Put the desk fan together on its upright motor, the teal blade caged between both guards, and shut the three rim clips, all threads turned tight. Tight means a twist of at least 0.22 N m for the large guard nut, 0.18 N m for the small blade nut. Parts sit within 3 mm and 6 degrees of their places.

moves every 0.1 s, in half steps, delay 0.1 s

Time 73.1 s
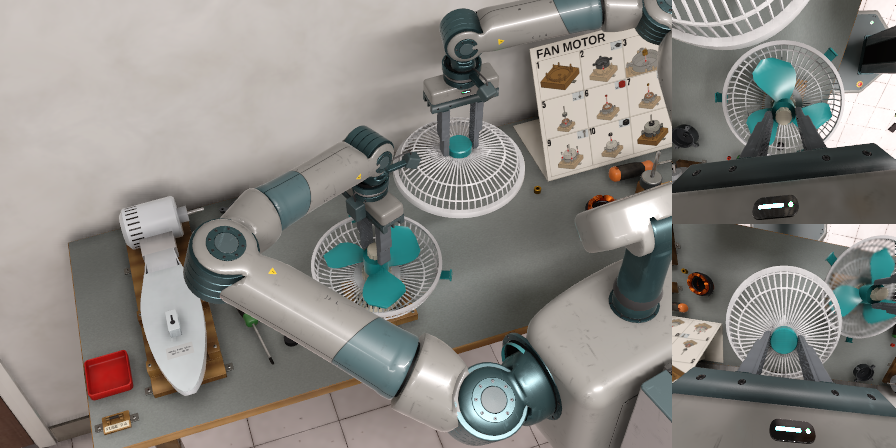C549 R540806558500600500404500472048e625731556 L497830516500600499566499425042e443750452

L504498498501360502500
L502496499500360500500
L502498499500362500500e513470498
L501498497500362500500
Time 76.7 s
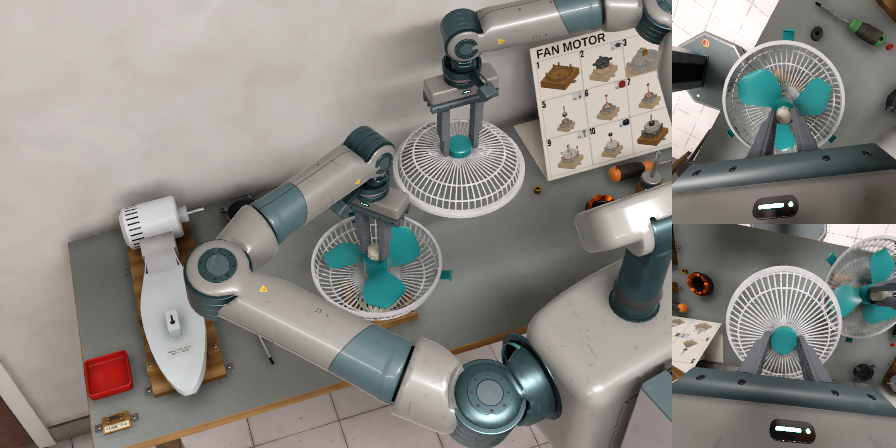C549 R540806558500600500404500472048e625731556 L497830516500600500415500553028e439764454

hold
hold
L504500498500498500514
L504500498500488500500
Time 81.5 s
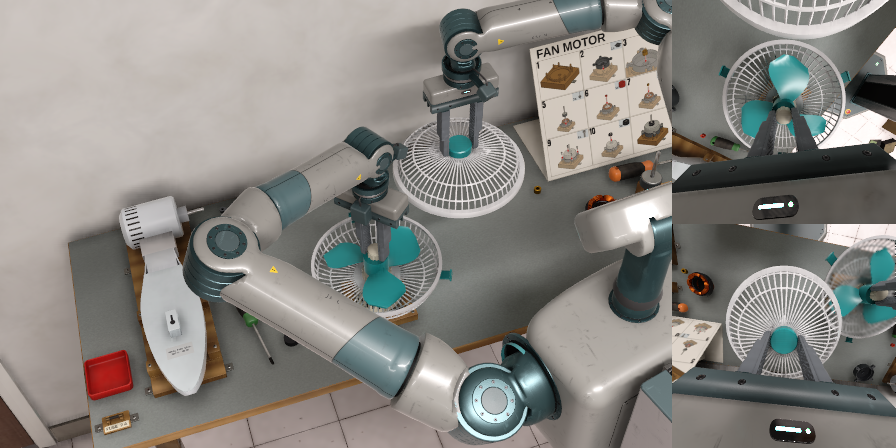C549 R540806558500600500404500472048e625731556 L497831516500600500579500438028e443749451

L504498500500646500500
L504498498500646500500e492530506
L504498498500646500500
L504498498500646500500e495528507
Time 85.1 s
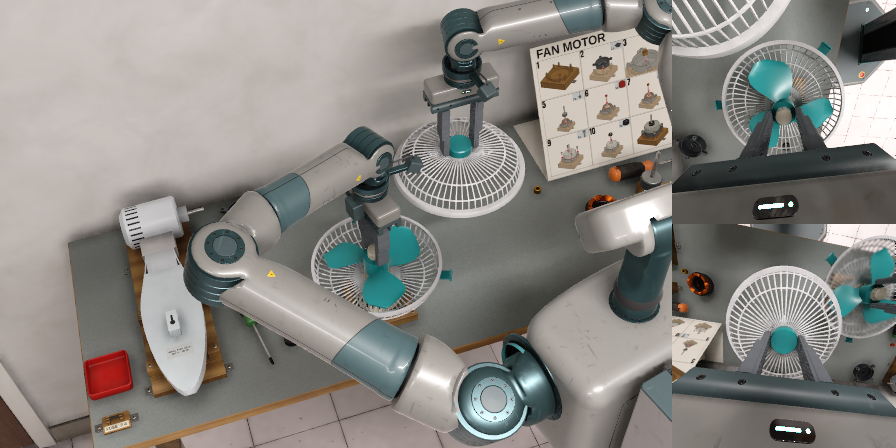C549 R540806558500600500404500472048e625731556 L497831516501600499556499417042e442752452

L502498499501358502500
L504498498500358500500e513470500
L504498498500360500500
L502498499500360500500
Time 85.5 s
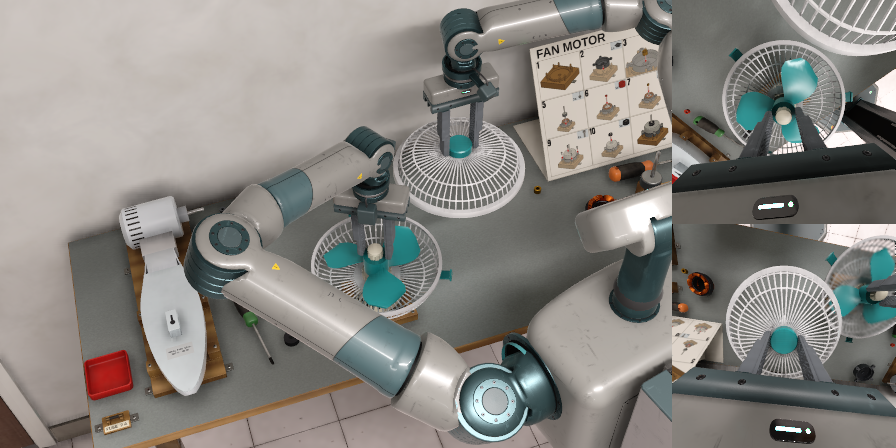C549 R540806558500600500404500472048e625731556 L497831516501600500599499484042e444747451

L502498499501358502500e516468501
L502498499501358502500
L502496499501358502500e521462501
L501496497500366500500
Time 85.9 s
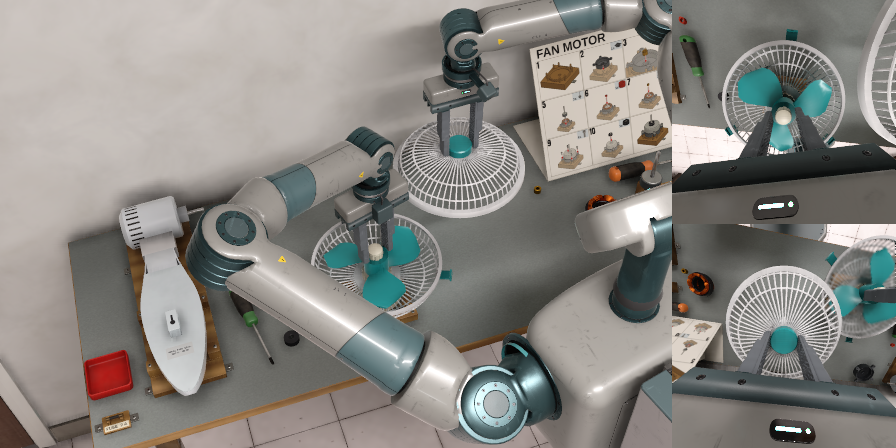C549 R540806558500600500404500472048e625731556 L497831516500600500580500561042e446742451

L501498497500402500500
L501498497500444500460
L502498499500478500460
L502498499500504500467
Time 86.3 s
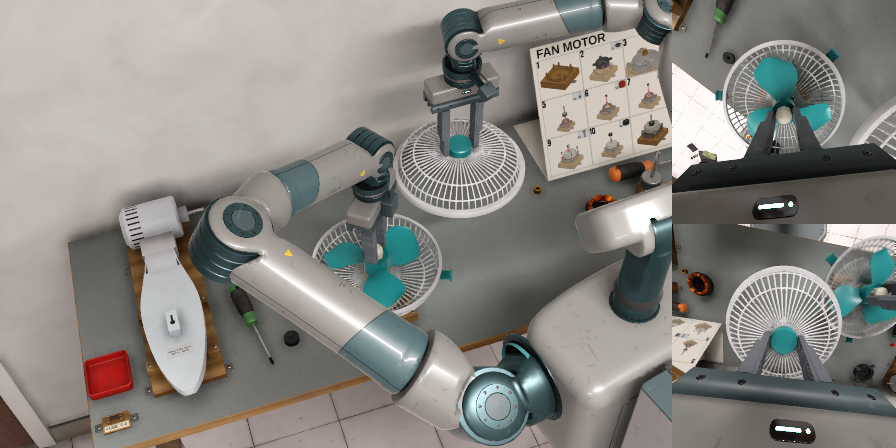C549 R540806558500600500404500472048e625731556 L497830516500600500538500592029e449737450

L502498499500548500500
L502498499500592500500e489524505
L502498499500624500500
L502498499500636500500
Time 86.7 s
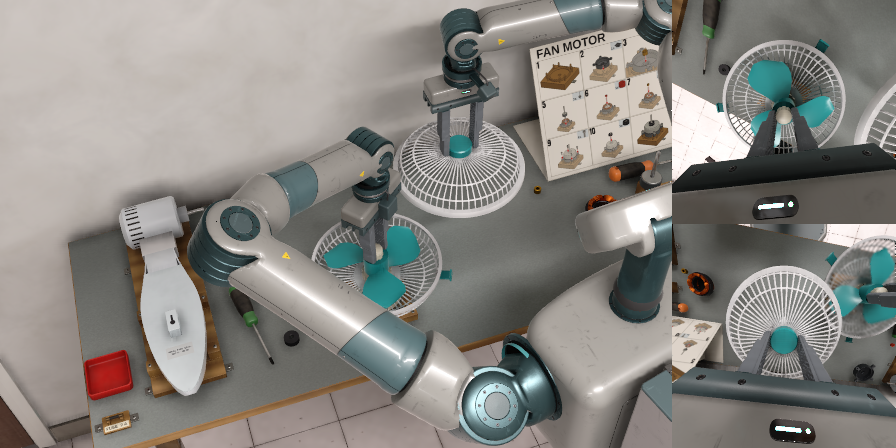C549 R540806558500600500404500472048e625731556 L497830516500600500563500577028e448739450

L502498499500640500500e483536506
L502498499500642500500
L502498499500642500500
L503498501500642500500e487534506
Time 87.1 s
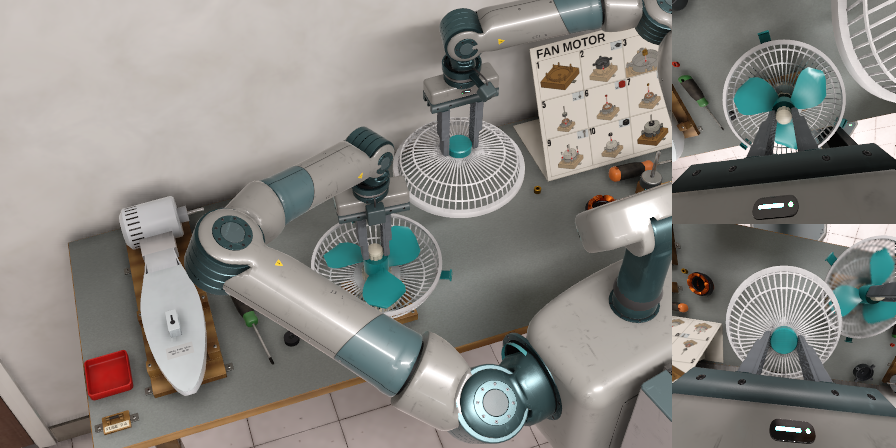C549 R540806558500600500404500472048e625731556 L497831515500600500600500508028e445744451

L504498500500642500500
L504498500500642500500
L504498500499642498500e490532507
L504498500499642498500
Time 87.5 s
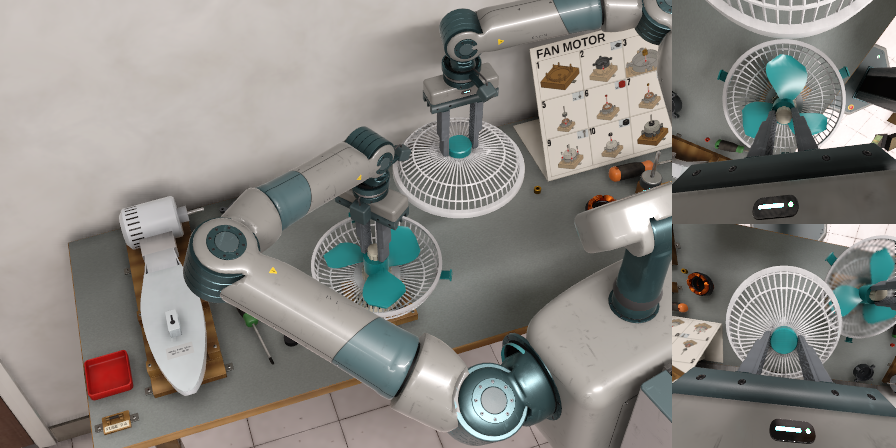C549 R540806558500600500404500472048e625731556 L497831516500600500575500433028e443750452

L504498500499642498500e492528506
L504498498499642498500
L504498498499642498500e495526507
L504498498499642498500
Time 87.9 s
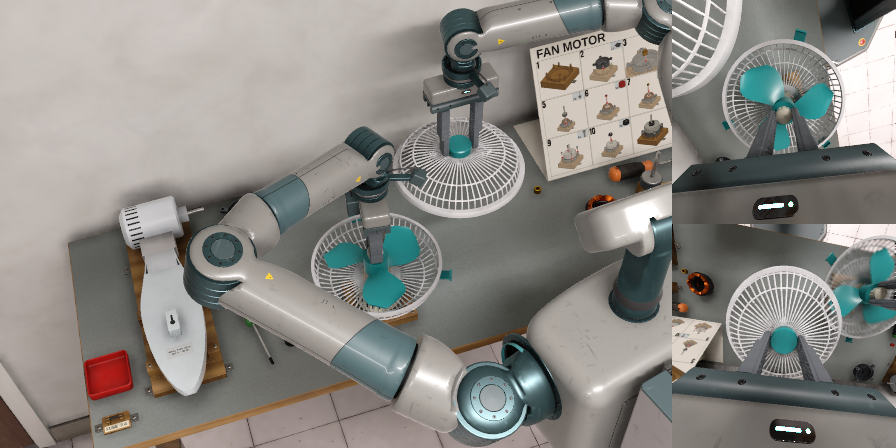C549 R540806558500600500404500472048e625731556 L497831516500600500503500400028e441754452

L505498497500642500500
L505498497500644500500e497524508
L505498497498644501500
L505498497498642501500
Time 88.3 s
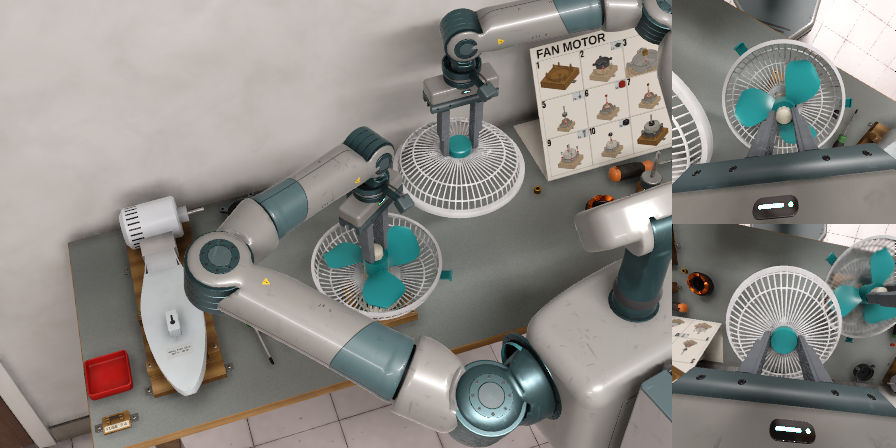C549 R540806558500600500404500472048e625731556 L497831516500600500429500429028e440758453

L504498498498642501500e498524510
L504498498500644500500
L502498499500646500500
L504500498500640500500e496526506
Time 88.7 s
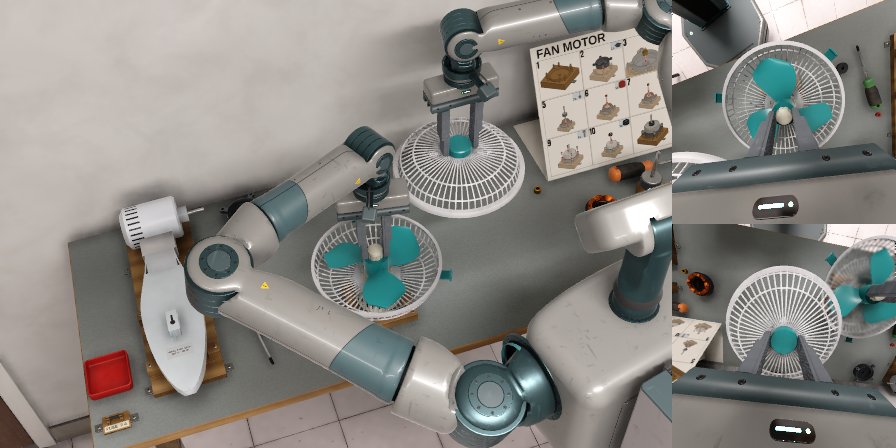C549 R540806558500600500404500472048e625731556 L497831516500600500400500501030e440762453

L504500498500600500500
L504500498500556500500
hold
hold
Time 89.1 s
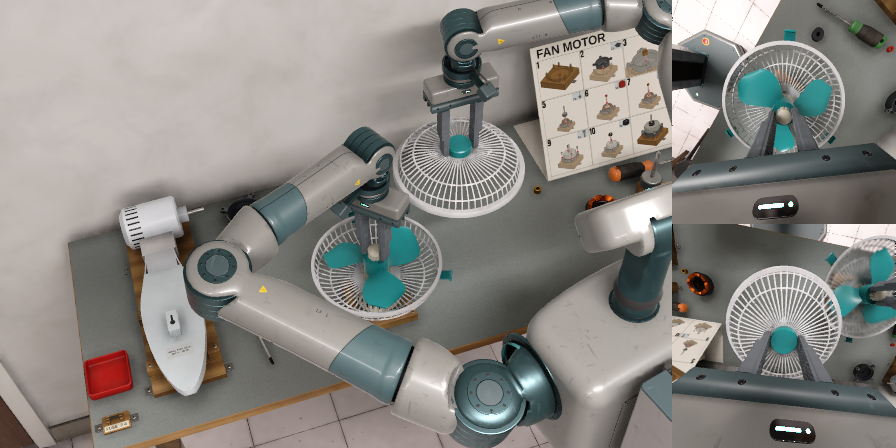C549 R540806558500600500404500472048e625731556 L497831516500600500414500551029e439765454

hold
hold
L504500498500504500514
hold
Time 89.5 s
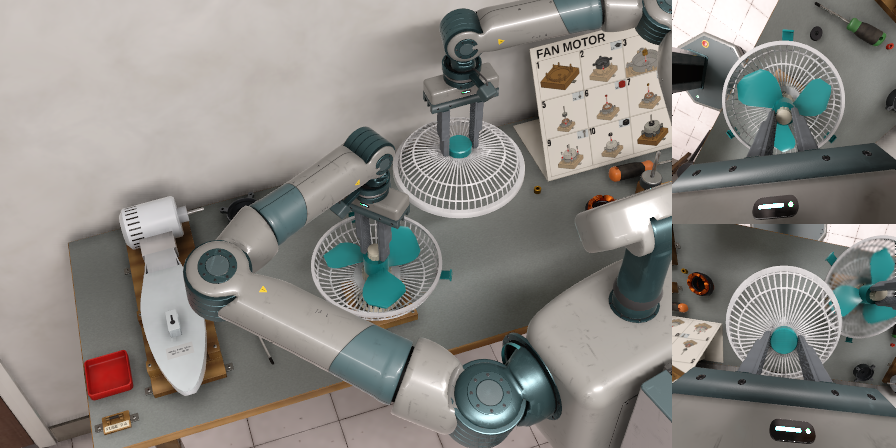C549 R540806558500600500404500472048e625731556 L497831516500600500415500552029e439765454

hold
hold
L502482499
L502458499500498500500
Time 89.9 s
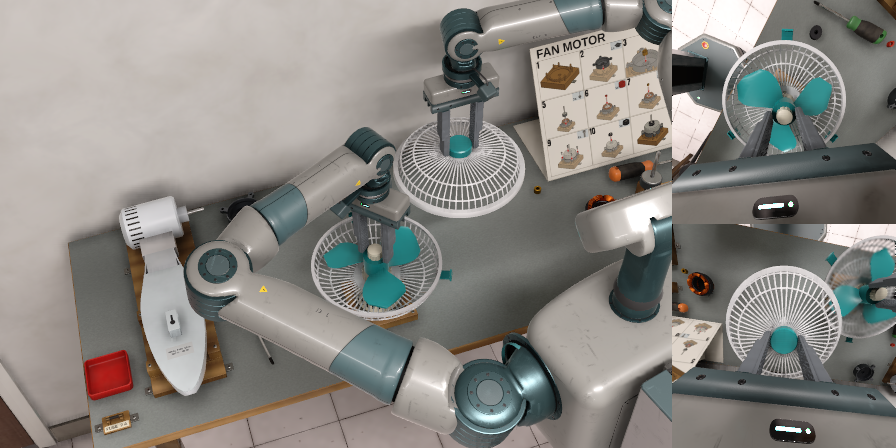C549 R540806558500600500404500472048e625731556 L497831516500600500415500553042e439765454

L491440491500482500500
L473442478500454500500e494466465
R494498487 L452456461500424500500e482474442
R478496473 L436474452500400500500e473484424
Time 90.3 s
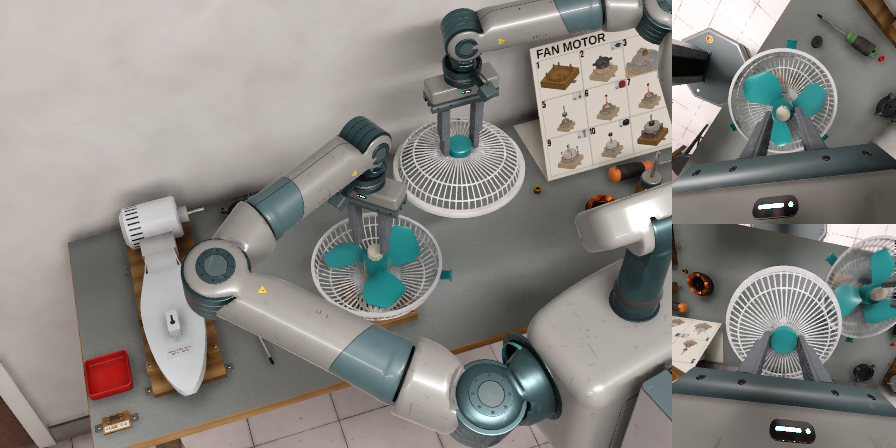C549 R540806558500600500404500472048e625731556 L495823514500600500409500541042e439761451

R453496450 L427486443500386500460e471492414
R426498427 L421494441500378500460e473494411
R409498407 L422496438500376500475
R400498398e390492459 L423496440500374500500
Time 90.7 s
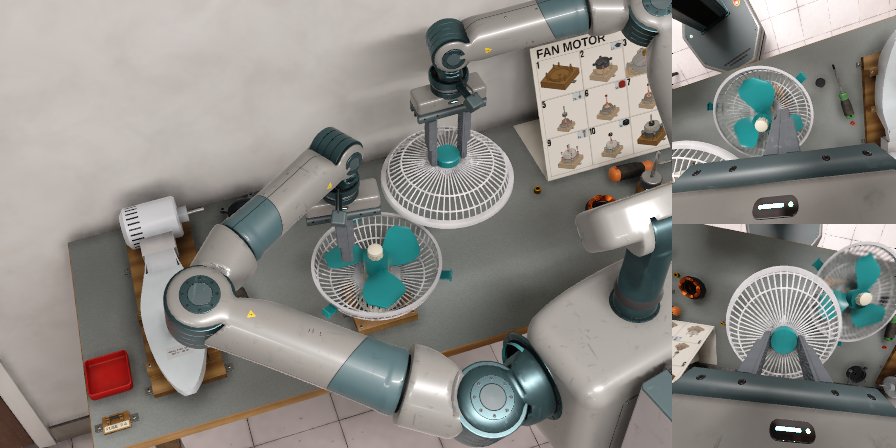C549 R532806550500600500404500472048e618730554 L482820505500600500403500477000e434759437

R399498396e390494454 L423496440500376500500
R400498398e389496448 L423496440498376501500
R400498398e389500443 L423496440498376501500
R400498398e389504439 L424496442498374501500
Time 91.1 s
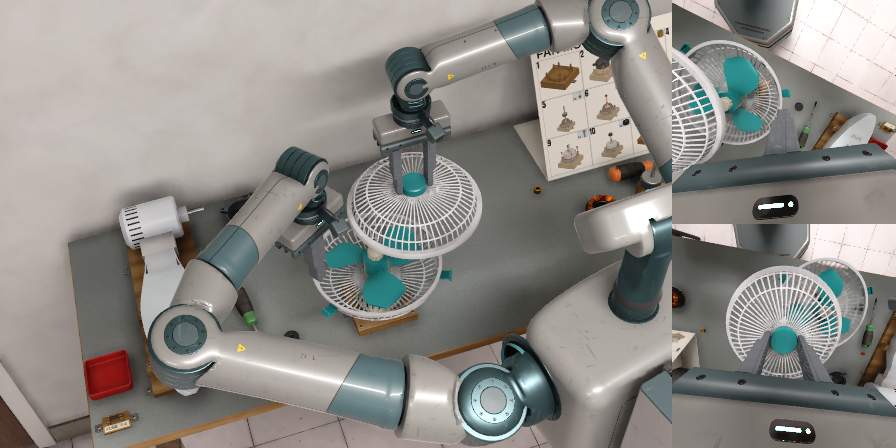C549 R514806533501600500404500472048e600728546 L469820495500600500441500419000e431760422

R409498407e401508440 L424496442500374500500
R425498421e419510449 L424496442501374502500
R450498444e444510463 L423496440501376502500
Re468508480 L426494441498376501500
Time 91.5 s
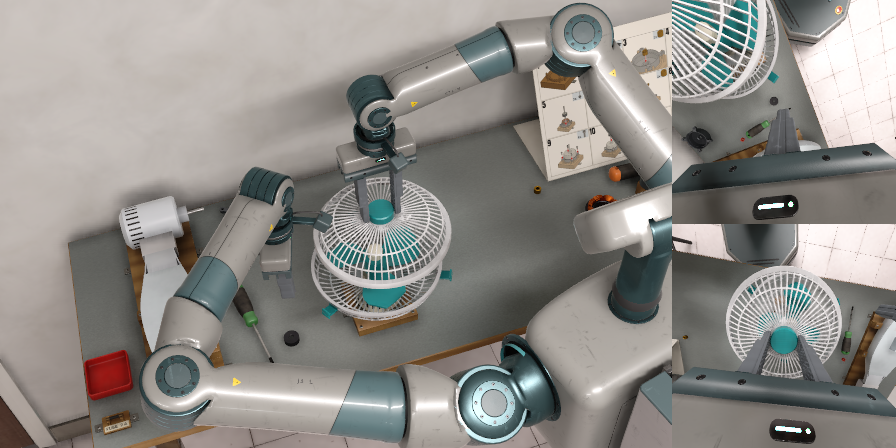C549 R499806518501600500404500472048e584729536 L456820485501600500510500400000e429762407

L433496446498386501500
L445496456498406501500
L462496470498434501500
R502498499 L480496483
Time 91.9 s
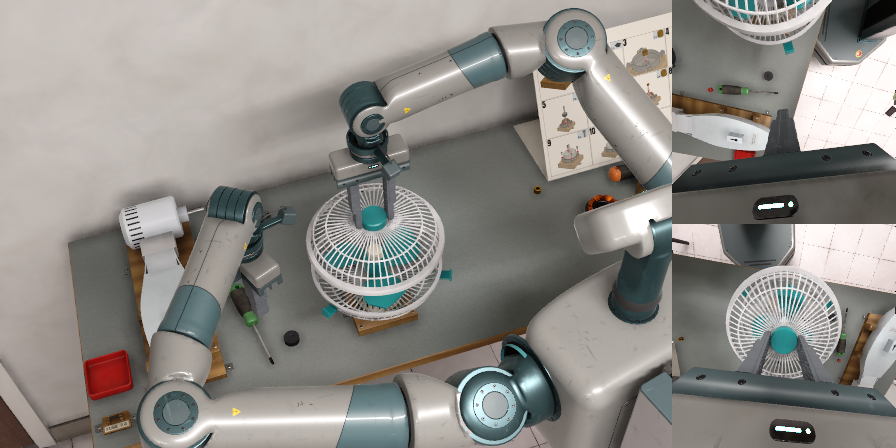C549 R497806516500600500404500472048e580729534 L444820477501600500566499425000e429765396

L494498492501486502500
L501498497501496502500
hold
hold
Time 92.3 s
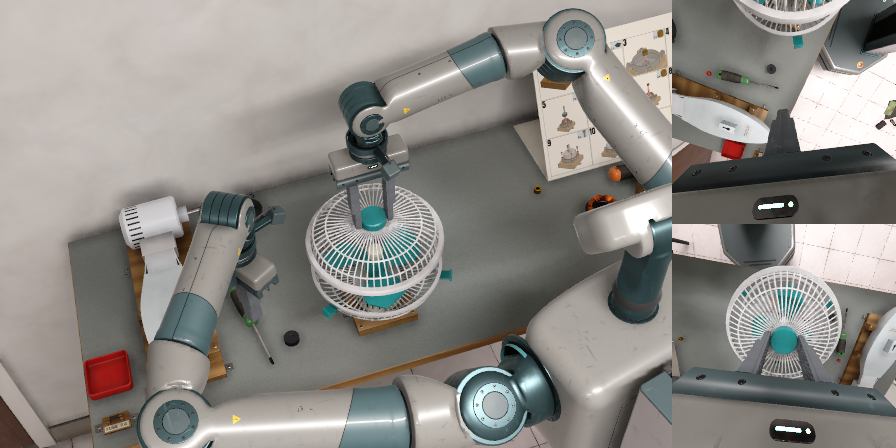C549 R497806516500600500404500472048e580729534 L443820476501600500574500432000e429767393

R504506498
R504518498
R502536499
R503550501498500501500
R504560500
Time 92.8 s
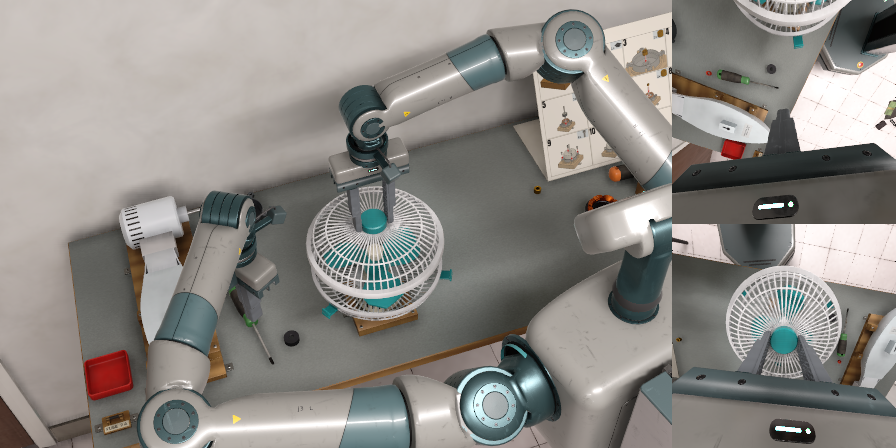C549 R497809516500600500404500472048e580730534 L443820476500600500574500432000e429767393

R504562498
R504552498500500500500e485524505
R504540498
R504530498
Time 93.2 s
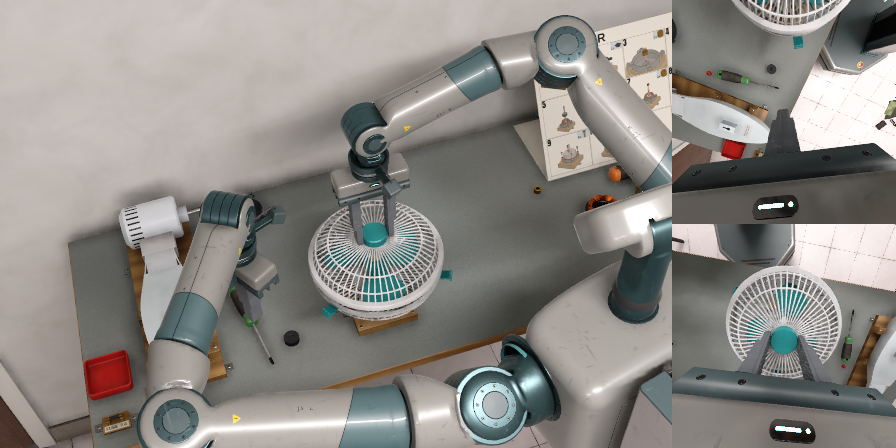C549 R497819516500600499404499472048e578735537 L443820476500600500573500432000e429767393

R504522498
R504518498
R503512501
hold
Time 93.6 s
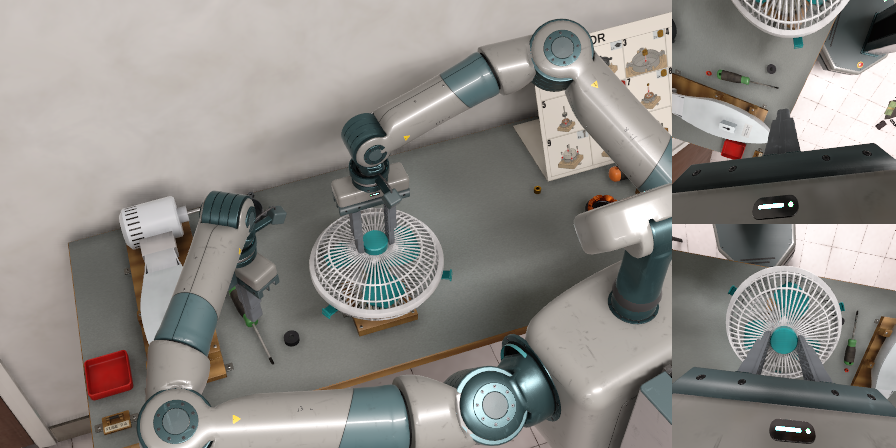C549 R497824516500600499404500472048e577737537 L443820476500600500573500432000e429767393

L502498499
hold
hold
R502508499500500500522
hold
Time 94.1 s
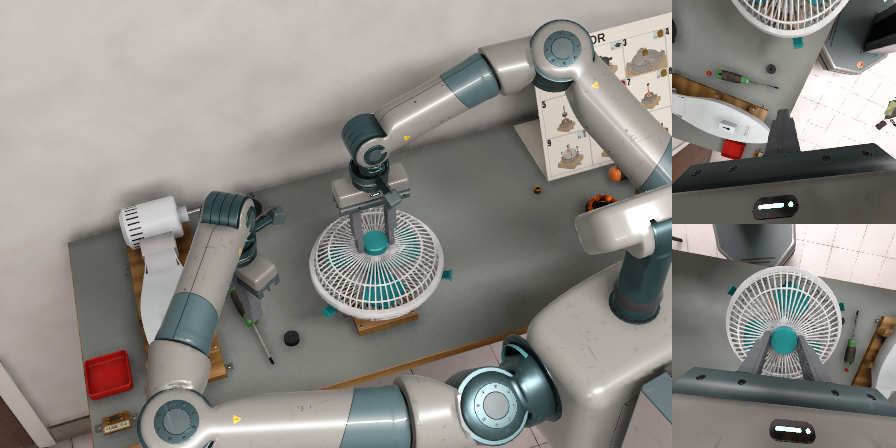C549 R497824516500600499404500472048e577737537 L443820476500600500573500432000e429767393

hold
R504502500
R504488500 L514502502504500498500
R504464500 L538510508508500494500
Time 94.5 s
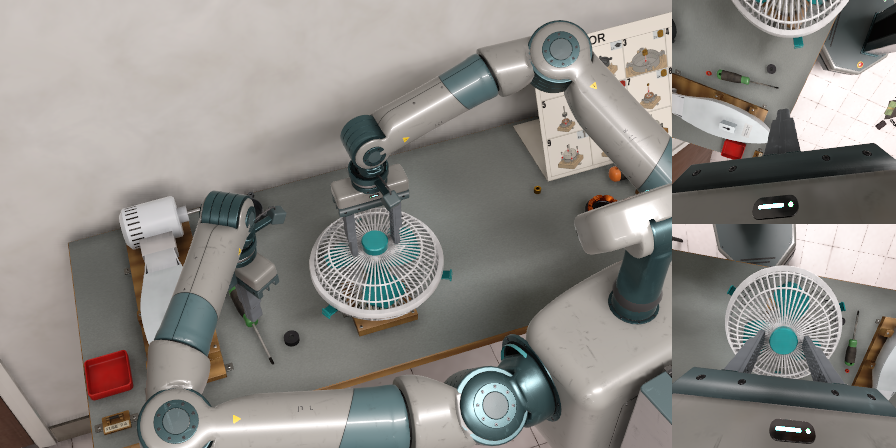C549 R497825516500600499404500472070e577737537 L443820476500600500573500432000e429767393

R516446496499516503500 L572522518515500486500
R536442491501542506500e541446493 L606534528523500479500
R560458486500570509500e561428492 L619550532526500476500e498524483
R580478480499594512500 L612564531524500477500
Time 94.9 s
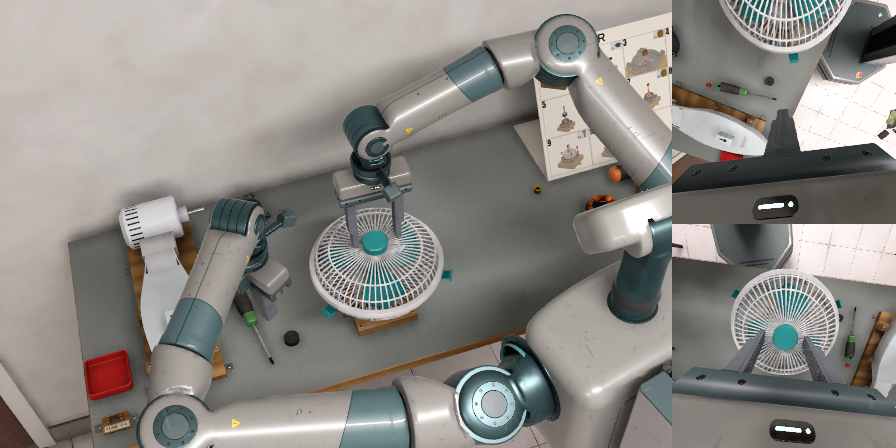C549 R499818516499600499402499480070e580733537 L451823478506600507573500432000e429769392

R590492480498610514460 L585570527518500482500
R596500477496618515460e583410470 L555568522
R598504478492620515460e581408455 L529552514
R598504478488620517470e579408443 L514530506
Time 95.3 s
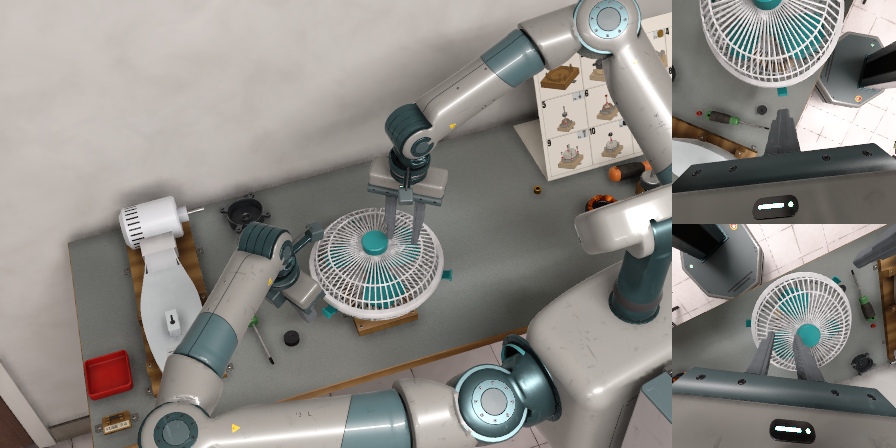C549 R512816513491600502407491536030e594718534 L466834483517597518573500432000e429773391

R598502478486620516500e575410431
R598502476484620517500e568412417
R596504477482618518500e561422412
R590510480482612518500e556442432 L502498499
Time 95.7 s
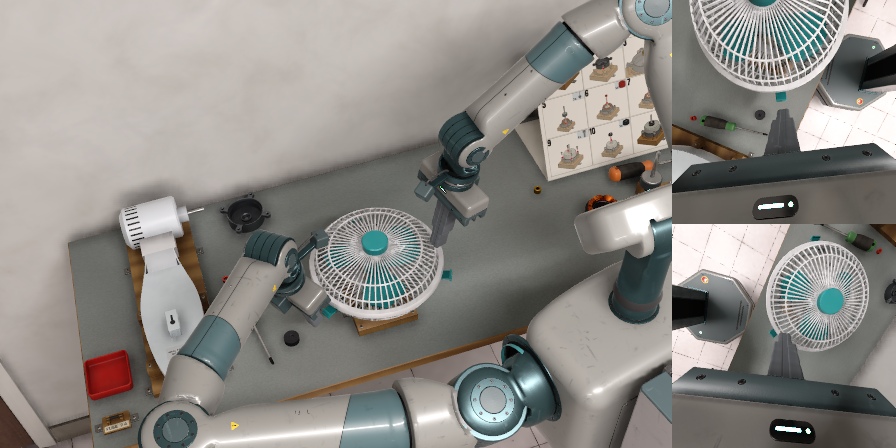C549 R528817509483598504452488587000e607702522 L468838484517597518573500432000e429774392

R575522485481596516500e536466460
R555540488484576513500e505488479
R530562494488554508500e463504489
R505584497493532504500e423522494
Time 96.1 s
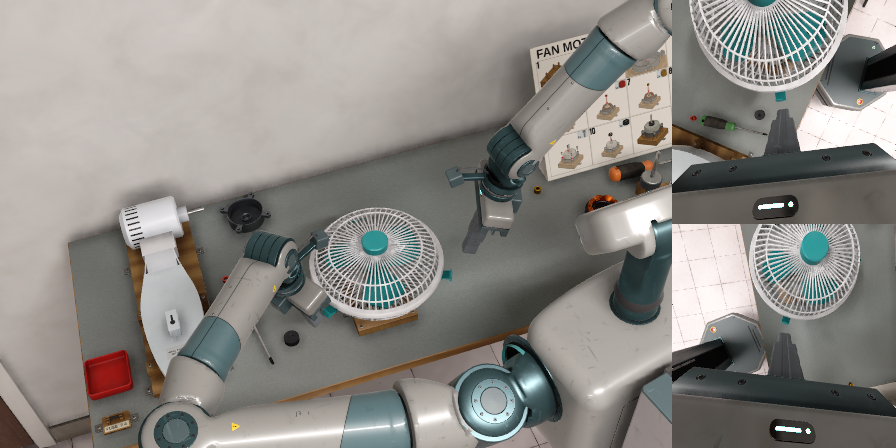C549 R540820506476597506509496600000e615693512 L468838484517597519573500432000e429774392

R491588500e407532497
R487578500e414534503
R491554500e439528503
R497528499e466516504
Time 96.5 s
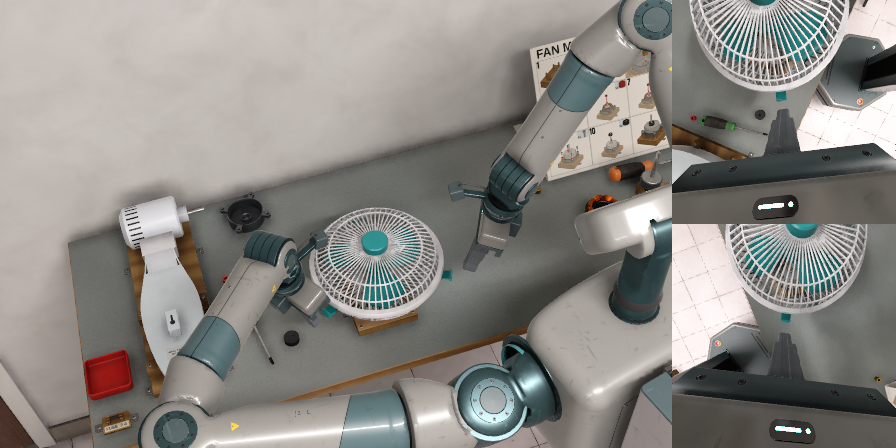C549 R540834506475597506522500597000e602697511 L468838484518597518573500432000e429774392

Re486508503
hold
hold
hold
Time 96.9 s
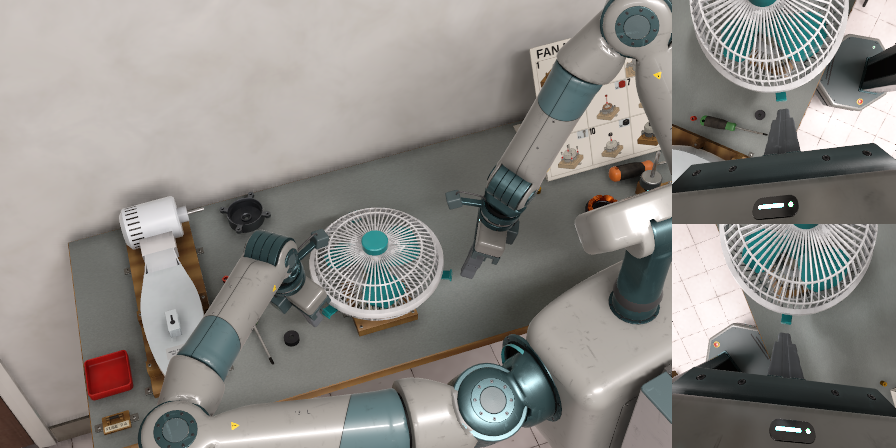C549 R539838506475597506522500597000e598699511 L468838484517597518573500432000e429774392

hold
R495528503e469520509 L506526504502500499500
R490552503499500503500e452542529 L511550508
R481558503e449552541 L516556514
R475542504e466546544 L519540520
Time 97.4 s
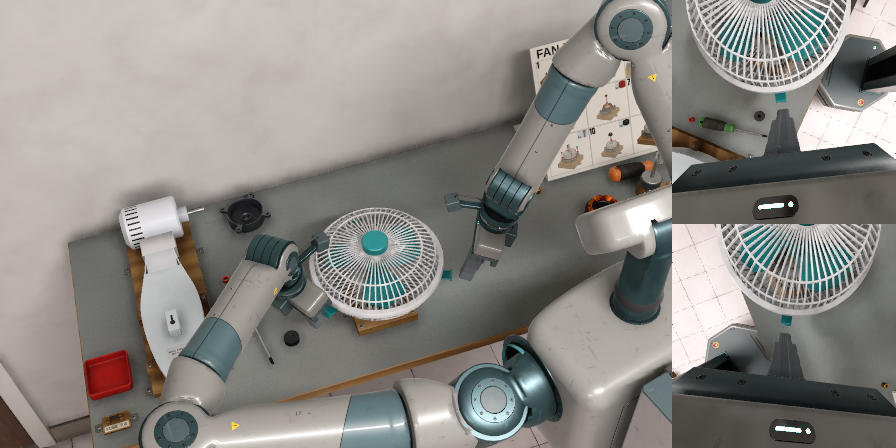C549 R538841506475597506523499597000e594701512 L469841485518597519573500432000e428775392

R478518504e485532537 L521518519
R486502503e497522530 L518502513
R492490502e509512527 L513488507
R494482501e517506525 L510480506
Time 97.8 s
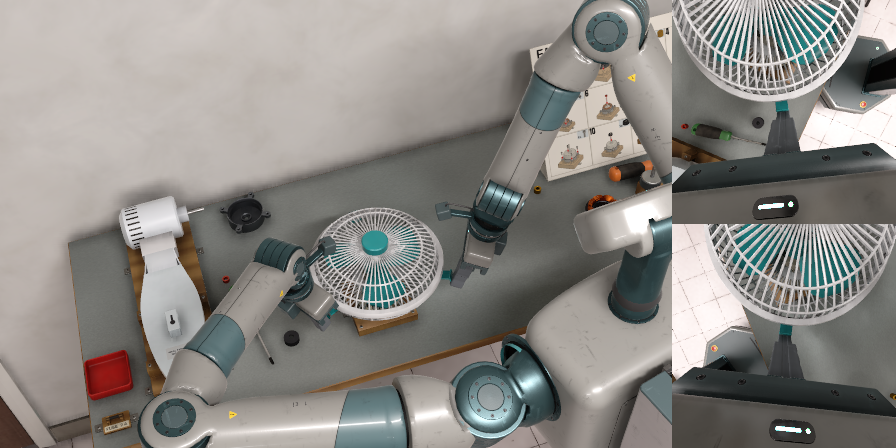C549 R534847507475597506522500597000e591707519 L471847487518597519573500432000e428775396

R494472501e522500518 L509470504
R494466501e525492510 L510464506
R489460501 L511458508
R486460503 L514460511
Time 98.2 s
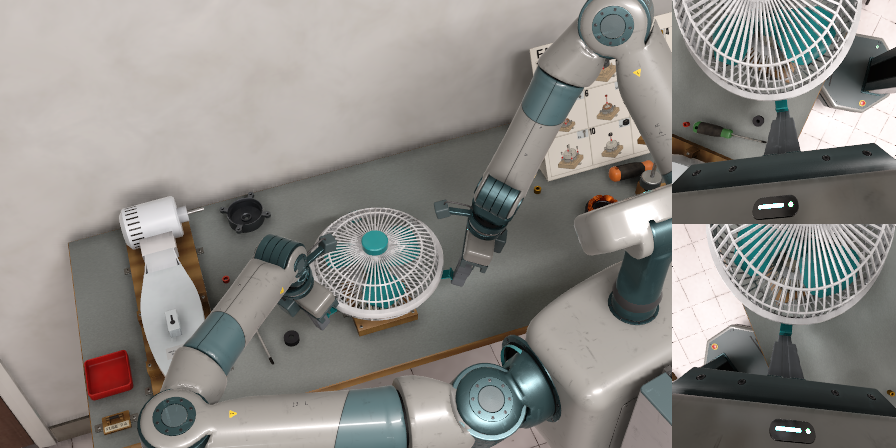C549 R535844507476597506523500597000e594708522 L470844487517597518574500432000e428774397

R482466504 L513466513
R487472504 L510474511
R489474501 L510474511
R489474501 L513474512
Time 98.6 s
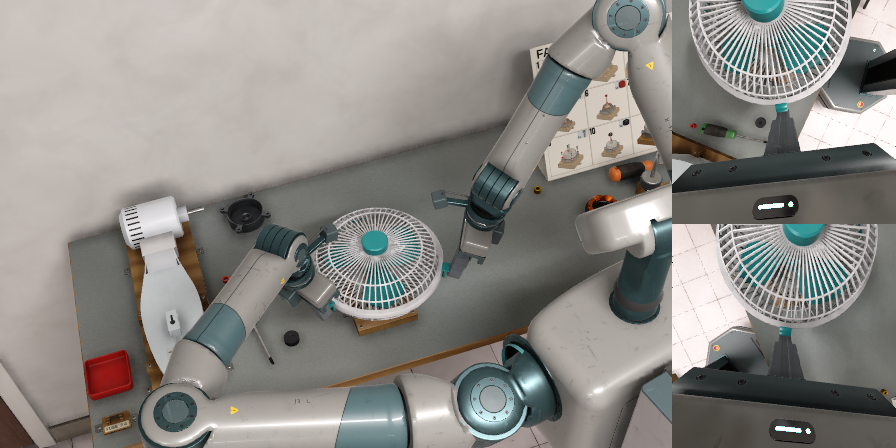C549 R533839508475597506523500597000e598706523 L472839488518597518573499432000e428772398

hold
L513480512
hold
hold
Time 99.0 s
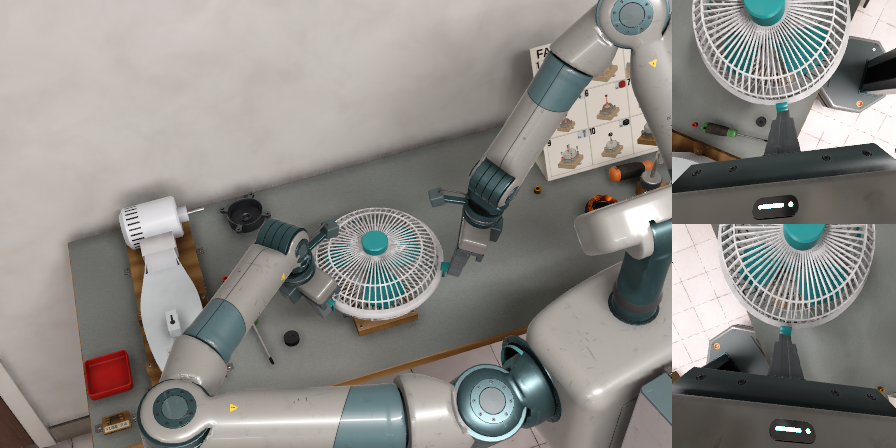C549 R533837507477597506523500597000e600707525 L472838488517597517574499432000e428771399

hold
R504482498 L501480497
R520474495 L489472487
R526458494 L487456482
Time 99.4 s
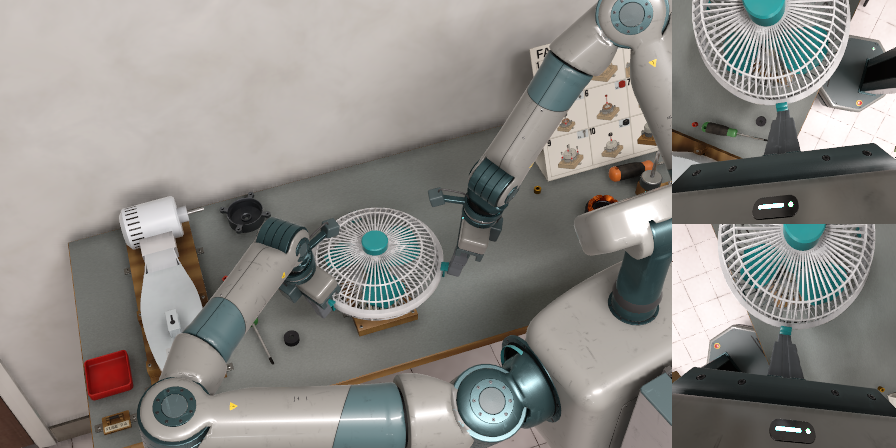C549 R533837507477597505523500597000e600707525 L472837488516597517574499432000e428771399

R532446493501500502540 L486444480504502498500
R539428489499500494540 L487428488503508501500e506478486
R555414486496500484540 L488416504500518504500
R577410480493500472540 L499428538498540510500
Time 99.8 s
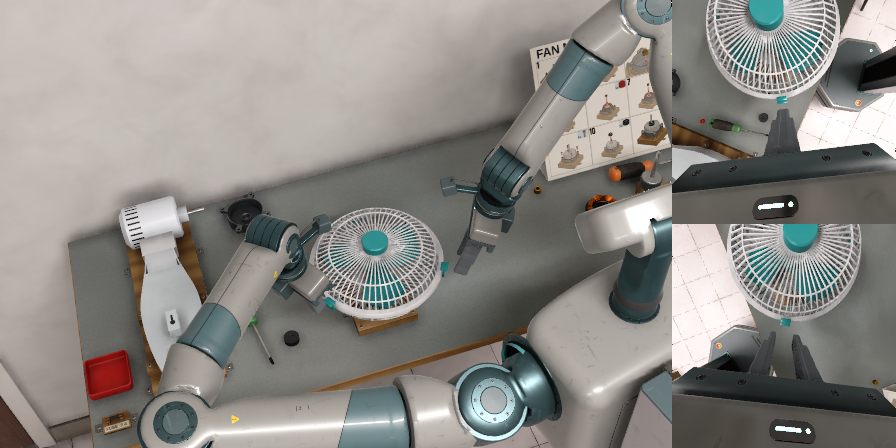C549 R537829507475597506523500597040e609702525 L469829486518596519572500431000e429771394

R593416476491500464534 L512450574497562513500
R587430477491500464500 L522476603496580513500
R567448482492498470500 L526490619494592514500
R540468487 L527496625496596513500e527466676
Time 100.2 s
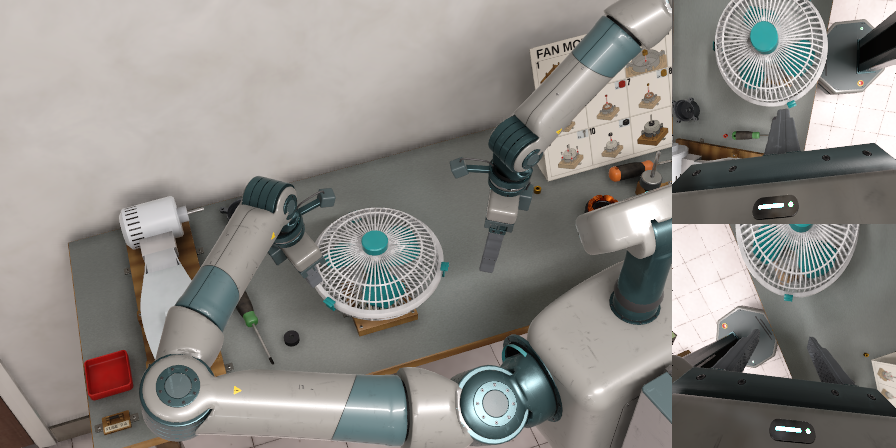C549 R550815504491600502523500597090e622702529 L470820495517598513549503413000e429763408

R521484492e503498501 L528496627496598511500e538474675
Re499498498 L529496626495600507500e548482673
L530494628496600504500e559494672
L530496628494600501500e570504671
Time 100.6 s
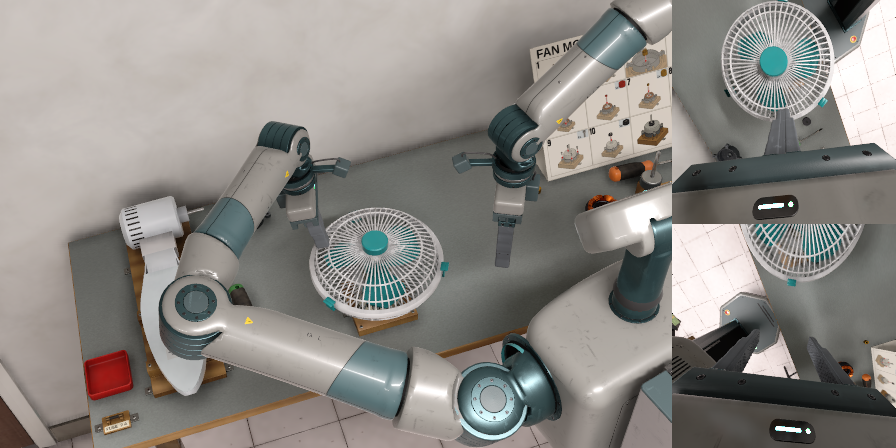C549 R555811502499600500522500598090e624701529 L473819516515599500495501400000e434758437

L530496628493600499500e581510667
L530496628494600496500e593514664
L529496626493598495500e608516658
L528502618493594490500e616520648
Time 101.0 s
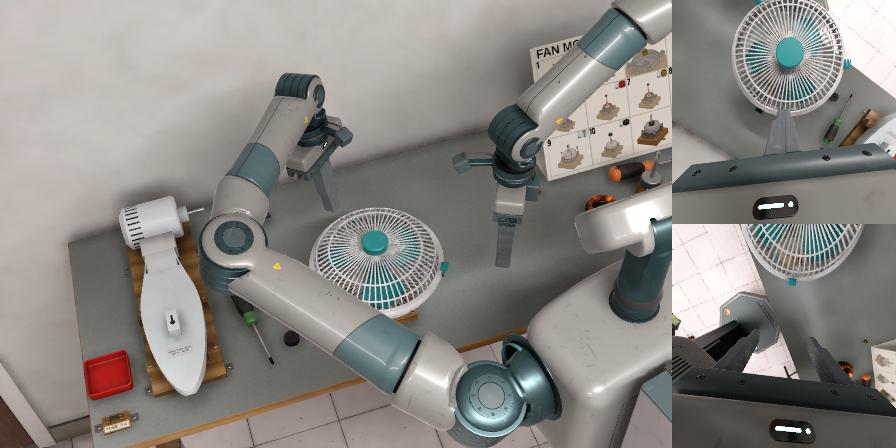C549 R555811502499600500522500598090e624701528 L478819538512598488442497419000e447758464

L526508606493586490500e621528639
L522528581494570492500e602534606
L518546554495552494500
L512572521498532496500
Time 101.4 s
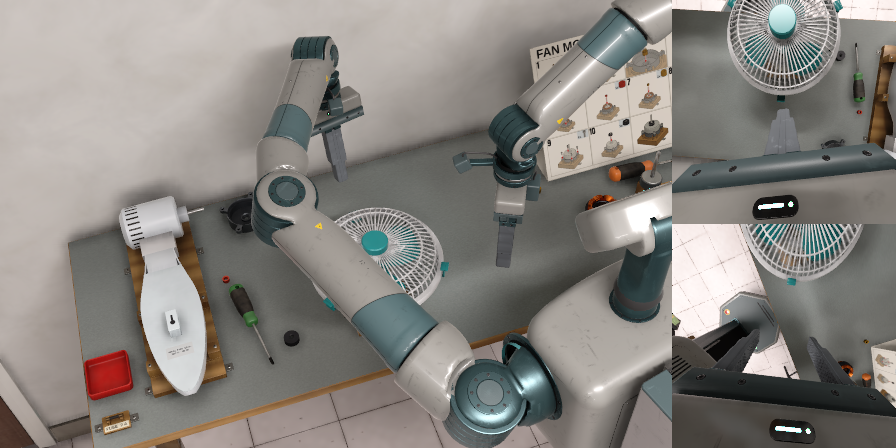C549 R555811502499600500522500598090e624701528 L483820557510597477410499457000e465762487

L509584496
L505582484
L504564482
L504538487500500500500
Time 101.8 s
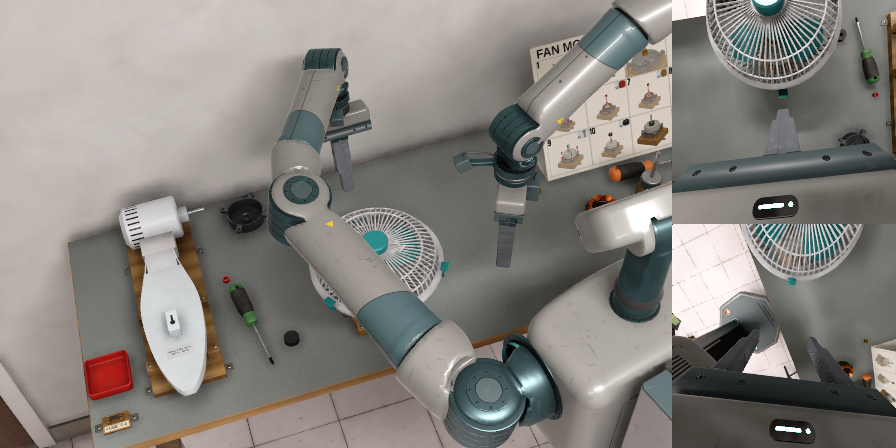C549 R555811502499600500522500598090e624701528 L484833558508596475404500470000e467770491

hold
L503504496
hold
hold
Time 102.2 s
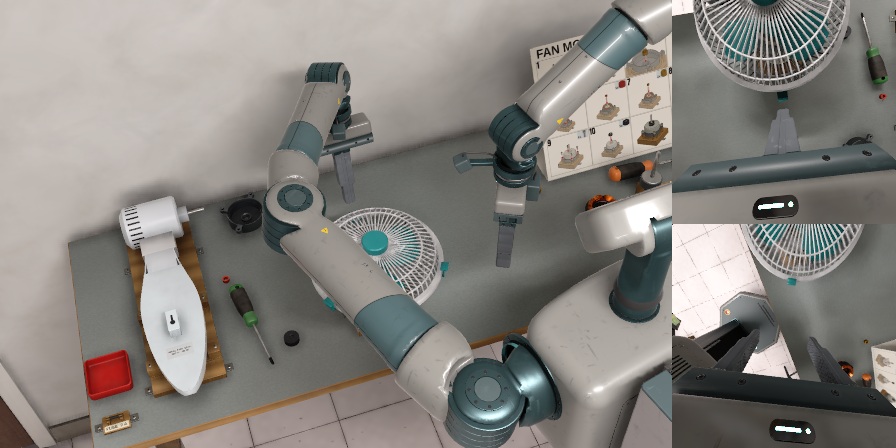C549 R555811502499600500522500598090e624701528 L485838557508596475404500471000e466772490

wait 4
R499500498
hold
hold
R502498499
hold
